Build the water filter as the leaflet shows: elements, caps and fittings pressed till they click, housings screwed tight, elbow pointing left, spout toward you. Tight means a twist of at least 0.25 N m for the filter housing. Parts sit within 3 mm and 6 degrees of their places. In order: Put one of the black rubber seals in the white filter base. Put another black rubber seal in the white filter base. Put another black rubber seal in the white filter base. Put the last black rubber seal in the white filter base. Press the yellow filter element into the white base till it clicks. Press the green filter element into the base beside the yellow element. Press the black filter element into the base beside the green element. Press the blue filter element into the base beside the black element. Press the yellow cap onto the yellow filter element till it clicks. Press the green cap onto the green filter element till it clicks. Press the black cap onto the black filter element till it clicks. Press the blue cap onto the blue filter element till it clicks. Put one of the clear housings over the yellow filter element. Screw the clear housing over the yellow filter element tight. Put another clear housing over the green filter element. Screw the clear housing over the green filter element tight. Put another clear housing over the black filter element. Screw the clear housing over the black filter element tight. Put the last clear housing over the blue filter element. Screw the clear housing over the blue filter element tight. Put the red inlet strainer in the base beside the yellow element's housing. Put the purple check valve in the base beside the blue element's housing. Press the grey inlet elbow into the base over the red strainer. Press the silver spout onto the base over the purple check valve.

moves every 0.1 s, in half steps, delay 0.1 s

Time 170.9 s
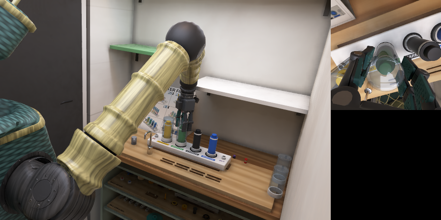C519 R534624556500600500533500406054e514512449

R498496501502618499500e429476528
R499496503502618499500
R499494503502618499500
R500494504502618499500e423490533
R500494504501616497500
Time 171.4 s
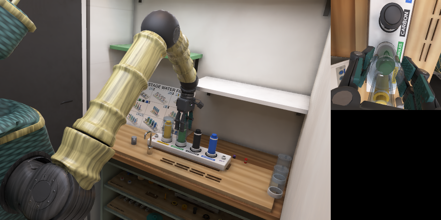C519 R534625556499600500429499429054e495507457

R502492504501618497500e422498536
R502492504501612497500
R502492504501574497500
R502492504503526497514
R503492503503504497509
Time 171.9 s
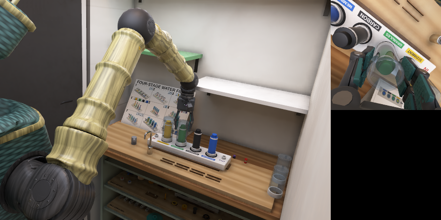C519 R533625556498600499402499519053e478507466

hold
hold
R498502501499494498500
R499500498499456498500
R499500498499412498500
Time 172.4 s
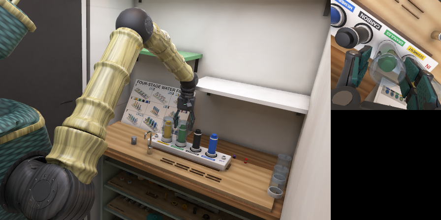C519 R534624556500600500402500519063e477507466

R501500497498390501500e575496463
R500502500498386501500
R498502501500386500500
R496500502499388498500e574510466
R498500501499386498500
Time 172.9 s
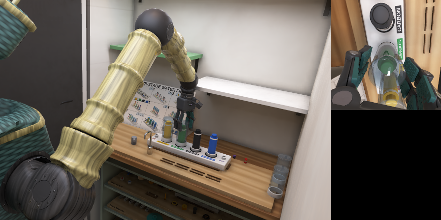C519 R534624556500600500429500430063e494506457

R500502500498386501500
R497502499498386501500
R497500499500386500500e570524470
R497500499500386500500
R500500500500388500500e564532477
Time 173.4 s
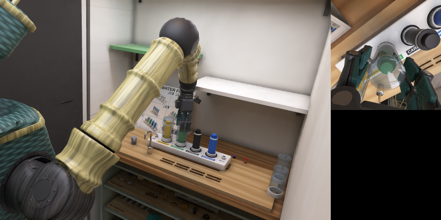C519 R533624556500600500529500404063e513512449

R498502501499388498500
R498502501499386498500e557538480
R496500500498388501500
R498500501498388501500
R498500501500388500500e546538485
